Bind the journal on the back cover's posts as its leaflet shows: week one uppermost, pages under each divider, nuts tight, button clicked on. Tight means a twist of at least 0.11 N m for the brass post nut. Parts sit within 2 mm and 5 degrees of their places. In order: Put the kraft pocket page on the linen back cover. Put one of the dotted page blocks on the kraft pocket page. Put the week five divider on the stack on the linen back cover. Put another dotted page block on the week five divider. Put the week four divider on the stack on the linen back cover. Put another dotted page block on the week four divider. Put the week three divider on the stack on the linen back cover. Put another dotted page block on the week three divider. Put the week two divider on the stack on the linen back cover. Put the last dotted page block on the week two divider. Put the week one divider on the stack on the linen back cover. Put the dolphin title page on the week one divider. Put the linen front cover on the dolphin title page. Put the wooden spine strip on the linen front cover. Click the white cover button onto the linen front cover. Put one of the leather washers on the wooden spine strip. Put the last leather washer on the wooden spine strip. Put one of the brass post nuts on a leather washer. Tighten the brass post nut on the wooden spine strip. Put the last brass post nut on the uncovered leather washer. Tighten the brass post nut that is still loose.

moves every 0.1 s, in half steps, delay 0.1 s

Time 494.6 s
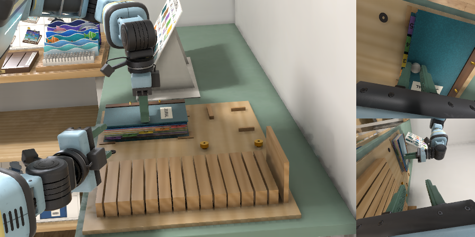C522 R456616519532508594491401511045e388600409 L470639598500600500496500600021e438577668

L500504500
L500506500500500500515
L500506500500500500509
hold
hold
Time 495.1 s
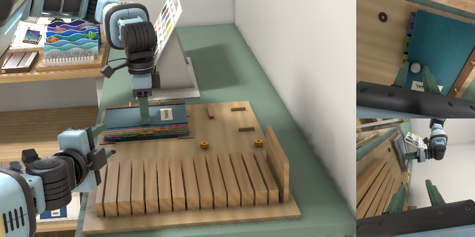C522 R456616519532508594491401511045e388600409 L470640598500600500496500600030e438578668

L498494500
L495470495
L487450486e511474497
L465464460
